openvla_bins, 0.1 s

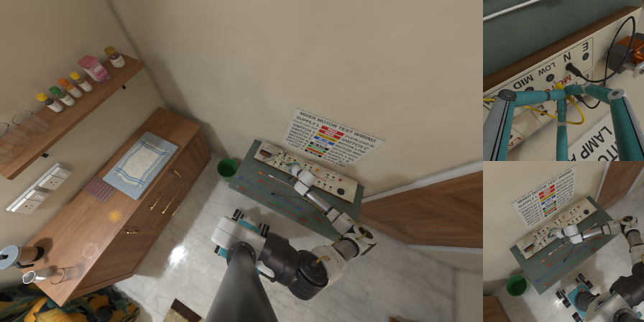R 356 31 1235, -14 -25 96, -17 -95 -27, 0, tips 0 -3 195, 8 2 197, -8 1 197. Base. Camera 1991, 0 -42 -91

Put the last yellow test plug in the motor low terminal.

128 129 130 132 128 128 21 128 128 128 128 128 128 128 128 128 128 128 128
